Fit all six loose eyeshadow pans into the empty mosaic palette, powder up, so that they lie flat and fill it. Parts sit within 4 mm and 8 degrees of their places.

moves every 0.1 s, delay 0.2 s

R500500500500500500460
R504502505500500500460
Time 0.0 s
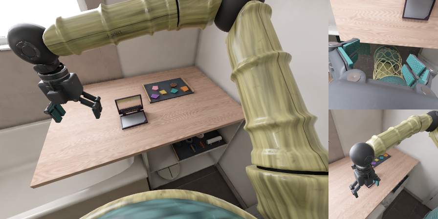C544 R429583330499600500599501513112e546510354

R509504514500500499460
R517508526500499499460
R524511537500498500481
R529513545500497500500
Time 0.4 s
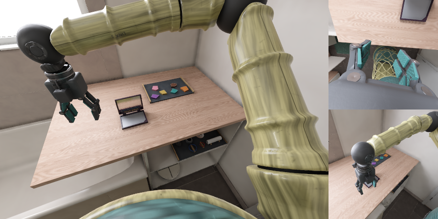C544 R433585336500600500599500514057e551512356

R531514549500496500500
R531514550500495500500
R531515549500495500500
R532514549501494500500
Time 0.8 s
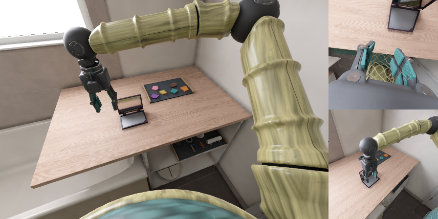C544 R446591357500600499598501520053e566521360

R532515549501493500500
R531514550501493500500
R531514549500493499500
R531514550500493499500
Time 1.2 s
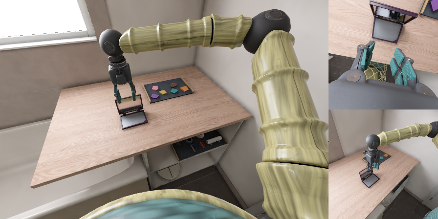C544 R461598379499600500596501529053e580530361

R531515549501493500500
R531515549501493500500
R531514549501493500500
R531514550501493500500
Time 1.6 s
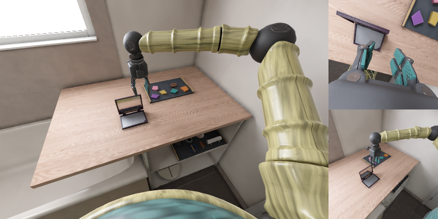C544 R475604401500600499592501540053e588537362

R531514550501494500500
R530515549501494500500
R530514549501494500500
R530517549501495500500
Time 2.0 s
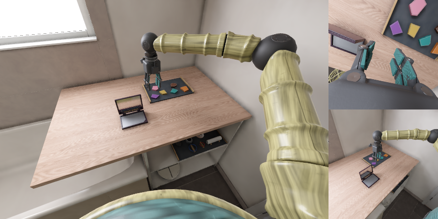C544 R489611423500600499587501549053e593544363

R528522546501496500500
R522530536501497500500
R513537523
R505533511
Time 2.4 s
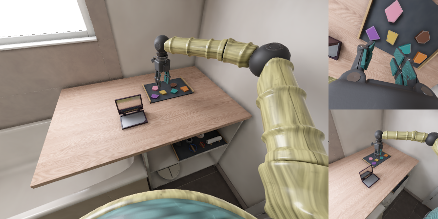C544 R502621442499600499584501554053e593552364

R500523503
R498512500
hold
R499500500
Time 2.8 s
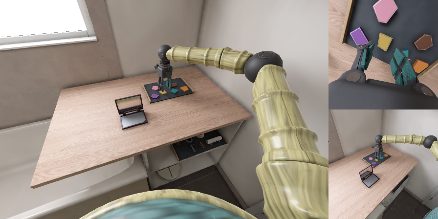C544 R504632445500600500584501554053e593557365

hold
R500500499500500500494
R500505499
R499512498500501500500
R499517498
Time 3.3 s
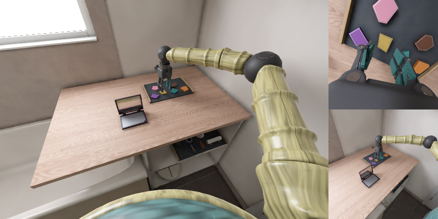C544 R503633445500600500584500554047e592558366

R500518498
R500515498
R499511499
R499506499
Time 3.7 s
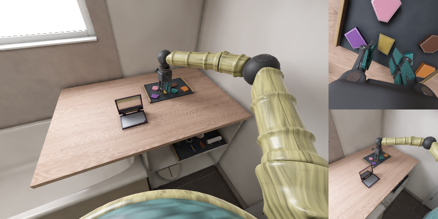C544 R503640444500600500584500554047e593561366

hold
hold
hold
hold
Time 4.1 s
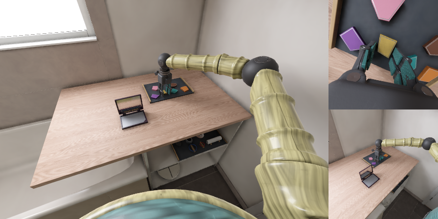C544 R503642444500600500584500554047e592562366

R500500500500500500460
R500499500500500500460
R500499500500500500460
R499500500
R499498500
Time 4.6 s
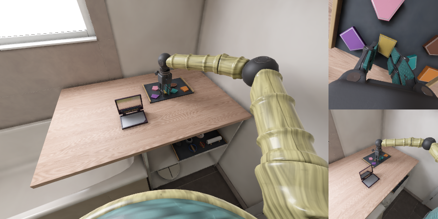C544 R503642444499600500584500554036e593562366

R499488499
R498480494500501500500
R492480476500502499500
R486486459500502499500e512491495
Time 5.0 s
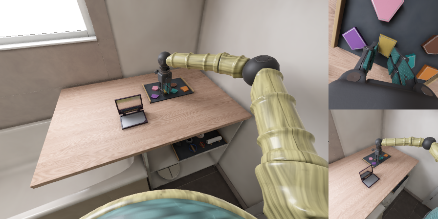C544 R503638443499600500585500553036e593560365

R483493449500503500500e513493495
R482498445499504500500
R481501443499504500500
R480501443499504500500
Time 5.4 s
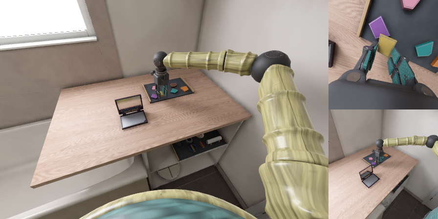C544 R497634425500600501587499550037e597556364

R481500443499504500500
R480500444499503500500
R475500446499502500500e490498503
R468500454499502500500e481498506
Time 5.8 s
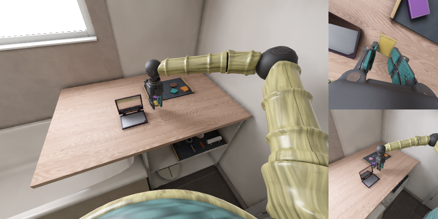C544 R487634398500600501590499544036e599551362

R462501476
R463503497
R474506505
R486508504
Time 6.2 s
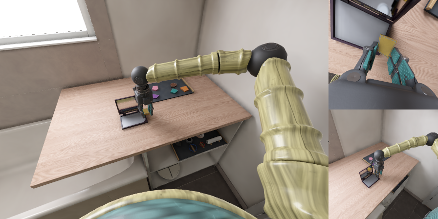C544 R474634386500600500590499543036e591550365

R495505502
hold
hold
R500500500
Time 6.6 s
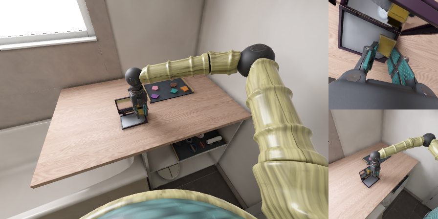C544 R468637387500600500590500543036e584552367

R499502502
R498504505
R497504506
R497504505500501500500
R499505502
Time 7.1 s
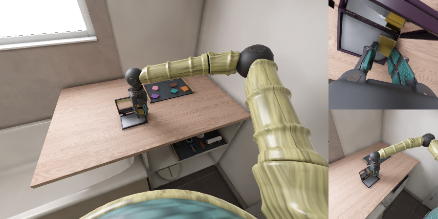C544 R468638389500600500590500543036e583553367

R500505500
R500504500
R499503500
R499504500
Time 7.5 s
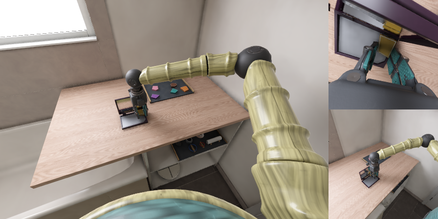C544 R468640390500600500591500542036e582554367

R500504500
R500503500
R500502500
hold
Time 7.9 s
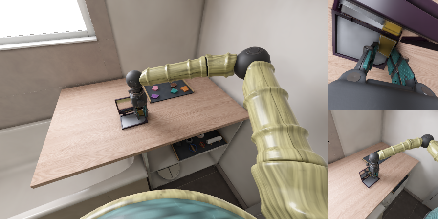C544 R467642390500600500591500542036e582555368

hold
R499501500
R499500500500500500513
R500500500
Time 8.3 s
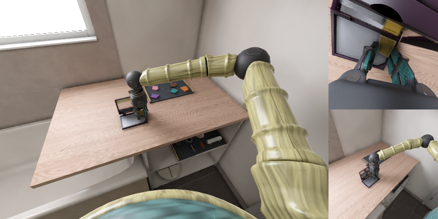C544 R467642390500600500591500542036e582555368

hold
hold
R500498499
R499489499
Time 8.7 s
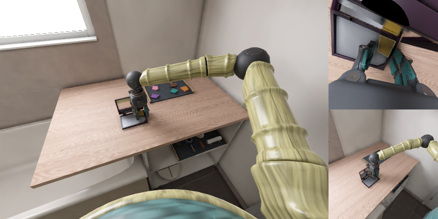C544 R467642390500600500591500542049e582555368

R502480500
R518477503
R534481507500501500500
R543489514500508500500e539498489
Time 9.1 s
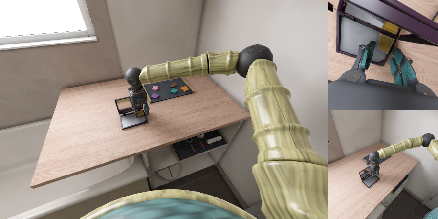C544 R471636390500600500591500542049e586551366

R543496521500518500500
R530500525500532500500
R517500527500544500500
R507500527500549499500
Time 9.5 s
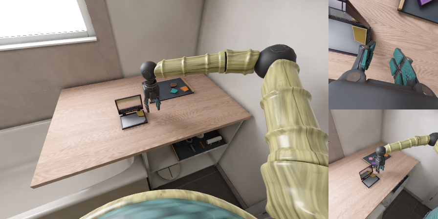C544 R487633398499600500599501516049e599551362

R503500526500549499500
R501500524501548500500e493499502
R500500524501548500500
R499500524500549500500
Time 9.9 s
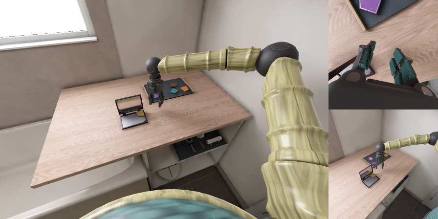C544 R490633410500600500583500445049e597549362

R498499524500549500500
R498499526501549499500
R498500529501547499500
R498501532501541500500
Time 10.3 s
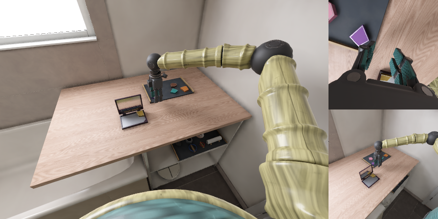C544 R489633421500600499523499403049e591547364

R498502532501531500500
R499504524501518500500
R499506513
R500505505
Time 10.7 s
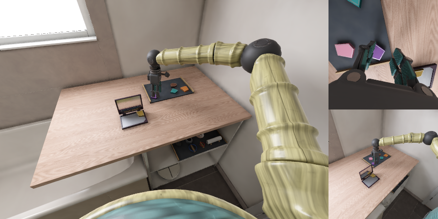C544 R489634434500600500476500403049e584548366

hold
hold
hold
hold
R499508500
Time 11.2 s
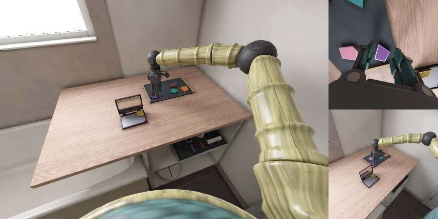C544 R489635435500600500476500403049e583548366

R499516499
R499517499
R500511500
R500505499
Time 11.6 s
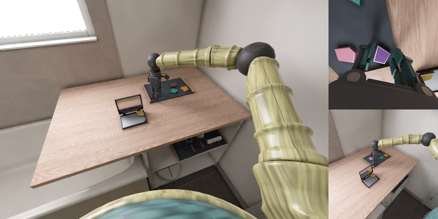C544 R489640435500600500476500403049e583550367

hold
hold
hold
R500499500500500500460
R500499500500500500460
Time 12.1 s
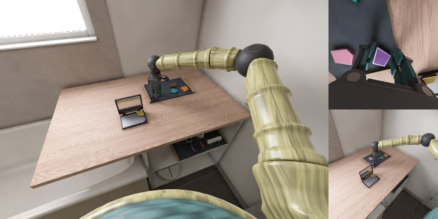C544 R489642435500600500476500403049e583552367

R500500500500500500460
R500500500500500500490
R500495499500500500490
R500485498500499500490
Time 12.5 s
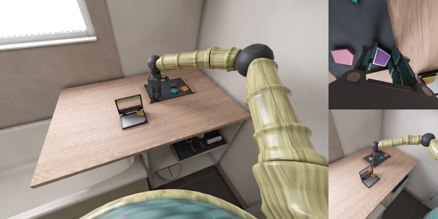C544 R489642435500600500476500403039e583552367

R501480487500491500500
R504483468500479500500
R506491454499467500500e529495491
R507496447499458500500
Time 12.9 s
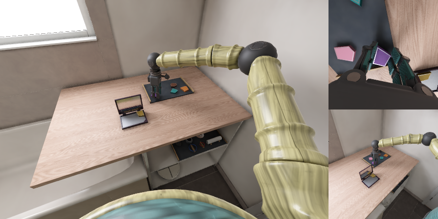C544 R489637433500600500481500402039e585549366

R507499447499454500500
R506500448499452500500
R502500451499451499500
R496500453499450499500
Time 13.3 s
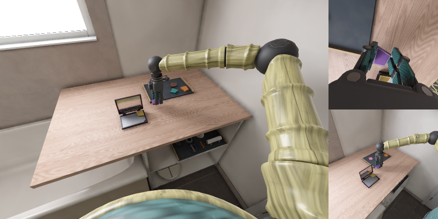C544 R492634409500600501547501412039e600546361

R484500457498451500500
R470501464499452500500e483506508
R457501473499453500500e468506513
R448501483499455499500e455507516
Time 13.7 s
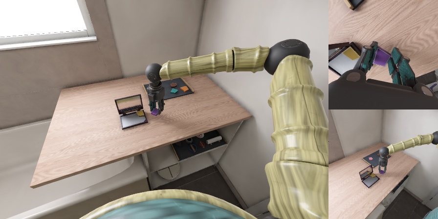C544 R488634389500600500594501467039e599547361

R443499489500463500500
R442500491500476501500
R446500492500488501500
R452501493
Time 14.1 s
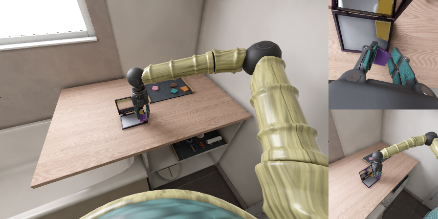C544 R465635382500600500596500527039e578549367

R463504495501499500500
R478507497
R491507499
hold
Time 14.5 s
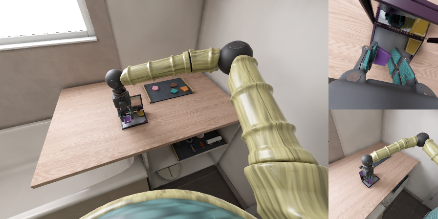C544 R446636379501600500594499534039e562550370

hold
hold
R499502498
R499505498
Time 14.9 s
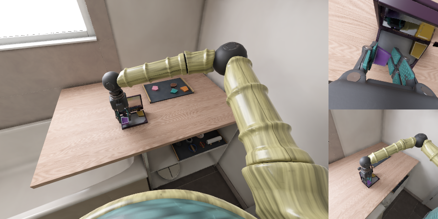C544 R445637379500600500594500534039e561551370

R500506498
R500506499
R500505500
R500503500
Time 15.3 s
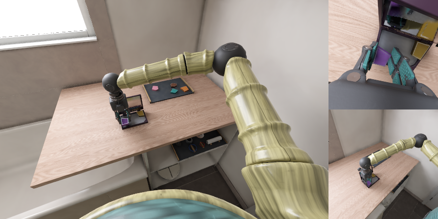C544 R445639378500600500594500534039e561552370

R500503500
R500504500
R500504500
R500504499
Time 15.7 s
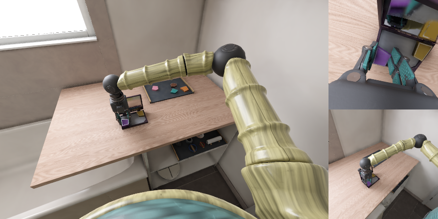C544 R445641379500600500594500534039e561553370

hold
hold
hold
hold
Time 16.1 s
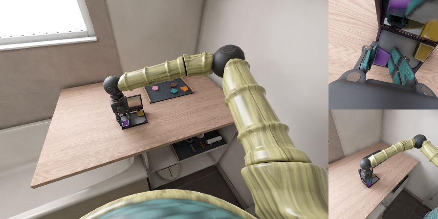C544 R445642378500600500594500534039e561553370

R499500500500500501524
hold
R500500500
hold
R500498500
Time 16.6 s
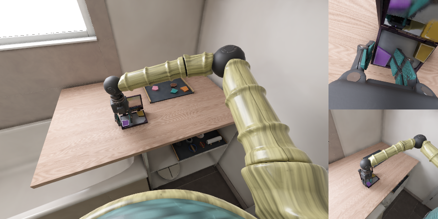C544 R445642378500600500594500534064e561554370

R500489500
R504480501
R520479507
R538483513e539493495
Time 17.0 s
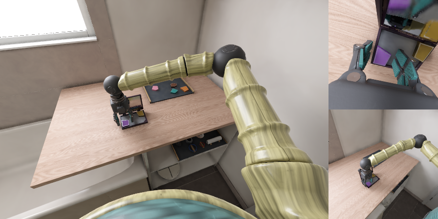C544 R445639379499600500594500534063e562551370

R551491518e548500494
R556497520
R557499520
R557500521499501499500
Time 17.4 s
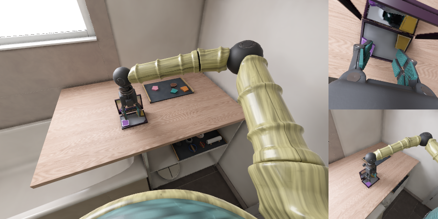C544 R459633384499600500594501534063e576549368

R556500524499506499500
R553500529500512499500
R549500535500520499500e533504488
R545500539500527500500e526505490
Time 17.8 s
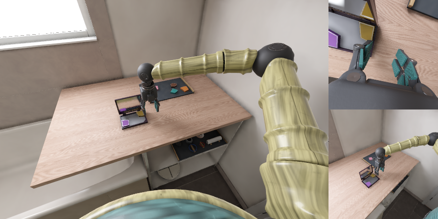C544 R487633395499600500596501528063e602550361

R541500544500532500500e519503492
R537499547501535499500e511501495
R535499548501537499500
R535500549500537499500
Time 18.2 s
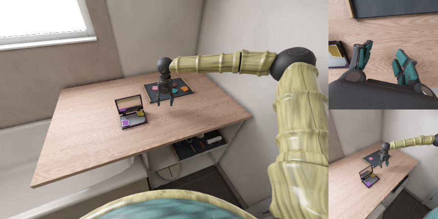C544 R507633413499600499599501485063e611552357

R536500550500536500500
R535500549501534500500
R535499549501530499500
R534499548501524499500
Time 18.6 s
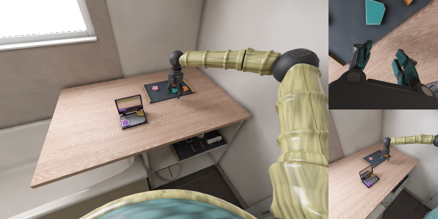C544 R524634435499600499576500435063e612553357

R531500544501516499500
R527502538501508500500
R517505526
R508507514
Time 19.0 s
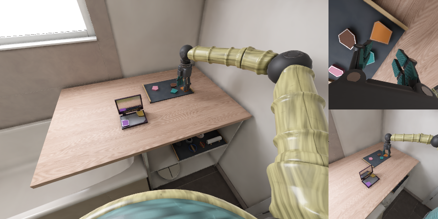C544 R539634454500600499552499415063e608556359

R502504505
hold
hold
hold
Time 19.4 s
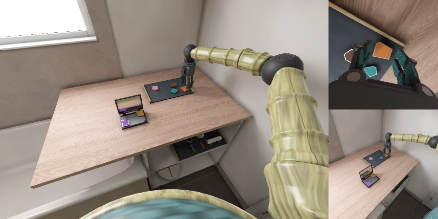C544 R543636460499600499551500414063e607557360

hold
R498499500
hold
hold
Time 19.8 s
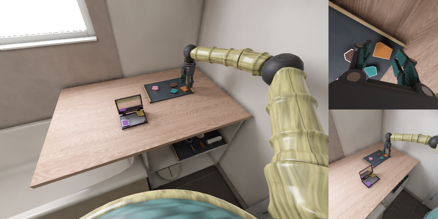C544 R542636460499600500551500414063e606557360

hold
R499508499500501500500
R498515498
R499516499
R500510500
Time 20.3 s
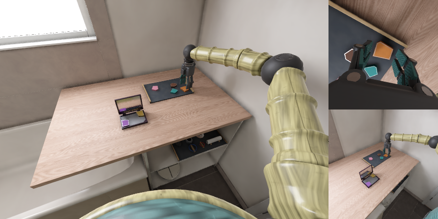C544 R542638460499600500551500414063e606559361

R500504500
hold
hold
R499500499500500499460
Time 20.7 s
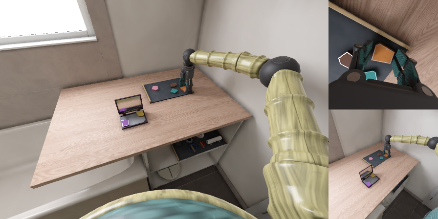C544 R542642460499600500551500414063e606560361

R499499499500500499460
R499499500500500500460
R500499500500500500490
R500494499500500500490
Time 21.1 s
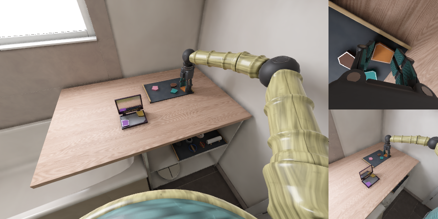C544 R542642460500600500551500414054e606560361

R498484498500501500490
R491480489501505500500
R480483473500511500500
R471491459500518500500
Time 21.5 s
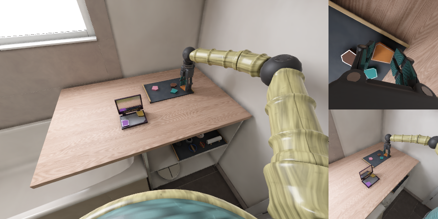C544 R540637458500600500548500412054e607557360

R466496453500524500500e509489494
R464499451499529500500
R463500451499532500500
R463500451499535500500
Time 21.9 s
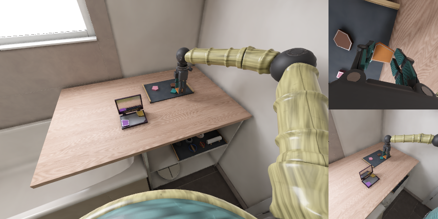C544 R526634439500600501515501401054e611551357

R464500451499536501500
R464500451499537501500
R463500451499538500500
R462500452499537500500e483487504
